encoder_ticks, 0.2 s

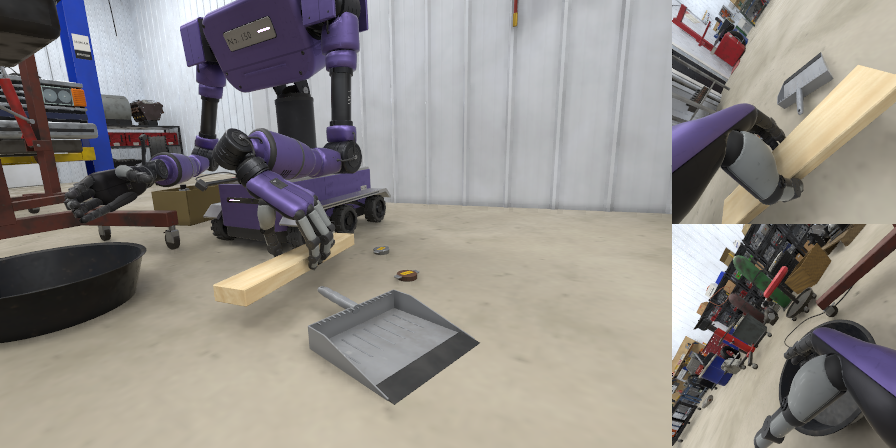R joints 23 21 -28 104 24 -11 86, 784 -61 301, 34 93 -10, 92 -36 -18, 168, tips 26 -19 216, 37 182 218, 7 183 219, -22 184 213, -49 181 180. L joints 26 0 -4 102 -38 -115 86, 570 465 93, -20 -3 -98, 14 -99 0, 83, tips 28 -29 218, 37 -138 220, 7 -138 219, -22 -138 212, -48 -153 191. Torso joints 19. Camera 1253 1109 371, -79 -58 -20, -58 81 -6
2311,2285,1727,3234,2327,1923,3026,168,26,-19,216,37,182,218,7,183,219,-22,184,213,-49,181,180,2345,2045,2005,3206,1612,745,3027,83,28,-29,218,37,-138,220,7,-138,219,-22,-138,212,-48,-153,191,19

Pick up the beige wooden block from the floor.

2311,2285,1726,3232,2327,1924,3026,168,26,-18,216,37,182,218,7,183,219,-22,184,213,-49,181,180,2349,2050,2001,3204,1616,737,3028,68,28,-65,211,36,-116,217,7,-127,217,-22,-133,212,-48,-153,191,20
